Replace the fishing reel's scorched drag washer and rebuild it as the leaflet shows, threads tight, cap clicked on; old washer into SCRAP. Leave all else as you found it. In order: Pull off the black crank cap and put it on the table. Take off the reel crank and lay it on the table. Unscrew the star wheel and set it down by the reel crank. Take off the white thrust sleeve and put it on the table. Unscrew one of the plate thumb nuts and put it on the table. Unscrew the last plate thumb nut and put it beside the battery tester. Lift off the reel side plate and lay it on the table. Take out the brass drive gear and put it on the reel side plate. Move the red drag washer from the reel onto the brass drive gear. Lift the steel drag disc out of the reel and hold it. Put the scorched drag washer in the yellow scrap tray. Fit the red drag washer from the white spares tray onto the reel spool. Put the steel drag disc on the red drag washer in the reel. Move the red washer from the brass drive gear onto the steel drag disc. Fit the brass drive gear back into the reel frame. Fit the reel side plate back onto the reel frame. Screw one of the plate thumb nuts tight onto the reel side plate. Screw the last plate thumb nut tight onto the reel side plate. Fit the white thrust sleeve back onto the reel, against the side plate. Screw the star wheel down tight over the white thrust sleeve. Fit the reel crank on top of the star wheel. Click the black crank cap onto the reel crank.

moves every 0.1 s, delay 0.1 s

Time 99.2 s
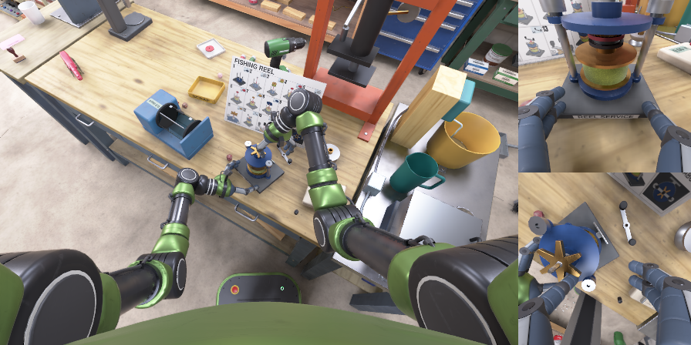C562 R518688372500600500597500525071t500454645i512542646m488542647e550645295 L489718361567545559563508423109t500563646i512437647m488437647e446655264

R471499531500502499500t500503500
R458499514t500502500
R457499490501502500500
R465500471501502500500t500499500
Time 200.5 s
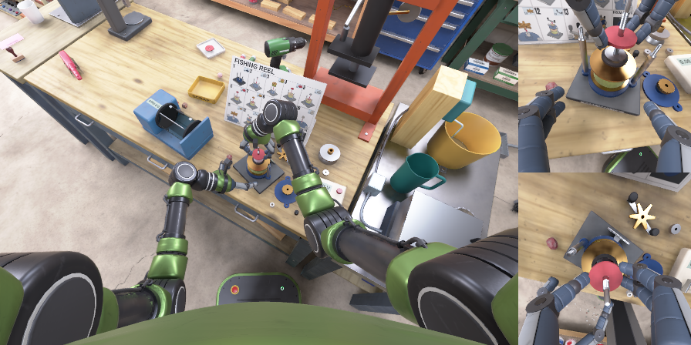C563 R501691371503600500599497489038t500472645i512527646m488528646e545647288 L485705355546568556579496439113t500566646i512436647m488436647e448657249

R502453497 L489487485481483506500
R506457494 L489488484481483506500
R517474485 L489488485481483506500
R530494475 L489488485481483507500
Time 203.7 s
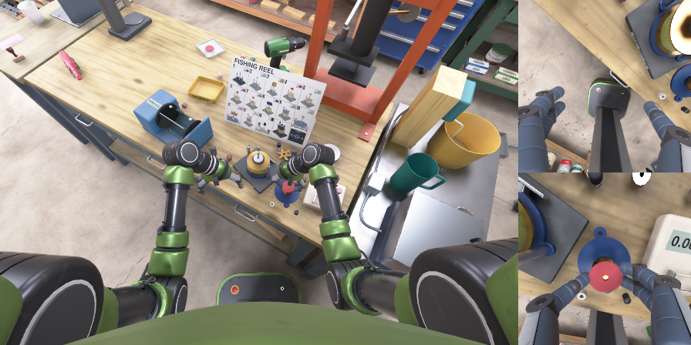C563 R529714348503600500599497489038t500472645i512527646m488528646e557656260 L470692337500600500599500510113t500566646i512436647m488436647e448656251

R500516500
R500510499
hold
hold
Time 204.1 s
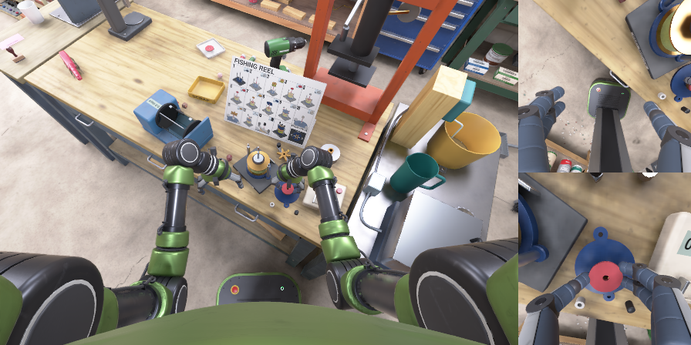C563 R529718348503600499599497489038t500472645i512527646m488528646e557656260 L470692337500600500599500510113t500566646i512436647m488436647e448656251

hold
R500500499
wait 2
Lt500501500i500499500m500499500
Lt500504500i500495500m500495500
Lt500506500i500493500m500493500
Lt500507500i500492500m500494500
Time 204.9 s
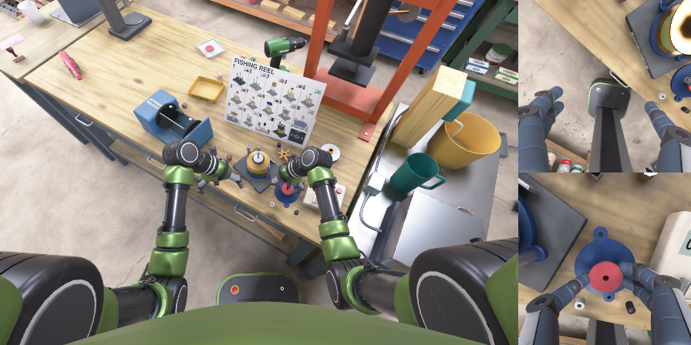C563 R529719348503600500599497489038t500472645i512527646m488528646e557656260 L470692337500600500599500510122t500570646i512431647m488431647e448656251

Lt500506500m500495500
hold
hold
hold
Rt500511497i500492498m500491498 L508499508t500495500i500504500m500504500
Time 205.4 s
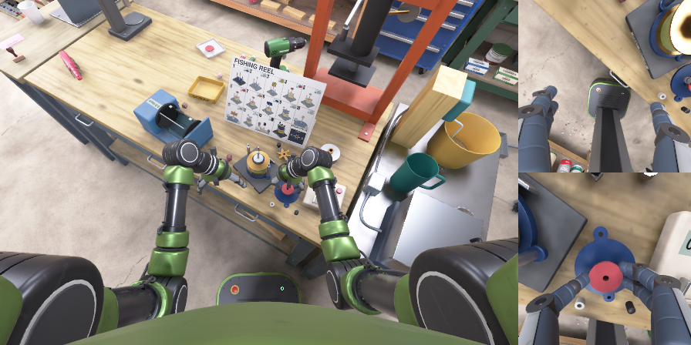C563 R529719348503600500599497489038t500472645i512527646m488528646e557656260 L470692337500600500599500510126t500576646i512426647m488426647e448656251

R500499499t500504499i500497499m500497499 L517499517t500488500i500512500m500512500
R500498499t500499500i500501500m500501500 L529498531500501500500i500511500m500511500
R500497500t500498500i500502500m500502500 L537497540500502500500t500490499i500510499m500510499
R500491500t500497500i500503500m500503500 L544496546500502499500t500490499i500511499m500511499
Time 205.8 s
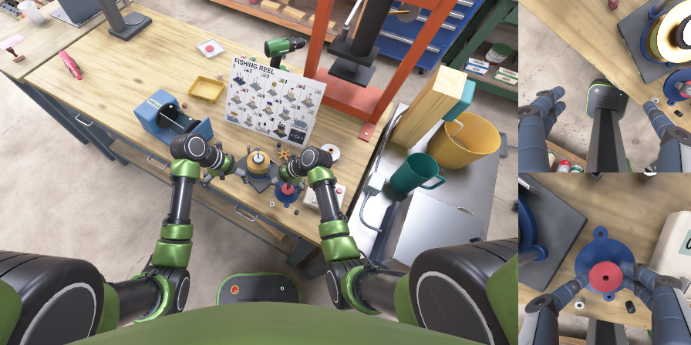C563 R529718348503600500599497489041t500471645i512529646m488529646e557656261 L476692343500600500600500510110t500564646i512437647m488437647e449656256

R501483499t500496500i500504500m500504500 L547496549500502499500t500489500i500511500m500511500
R507470498500502500500t500495500i500505500m500505500 L548496549501502499500t500488500i500512500m500512500
R515460495500504501500m500503500 L546497548501502499500t500488499i500513497m500513497
R528455493500507501500 L542500543t500489494i500512493m500512493
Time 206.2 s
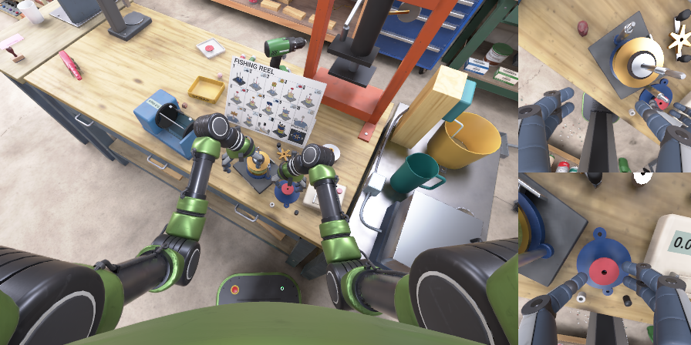C563 R531711347503600500599497487051t500466645i512533646m488534646e557656259 L492691360501600500600499507078t500549645i512454646m488454646e455651276

R540454490500509502500 L535504536t500488488i500513486m500513486
R546458489500510502500t500499501 L525509525501501499500t500487485i500512487m500512487
R545463490500509501500 L514513514t500488489i500511491m500511491
R537471491500508501500 L506511505t500489495i500509497m500509497
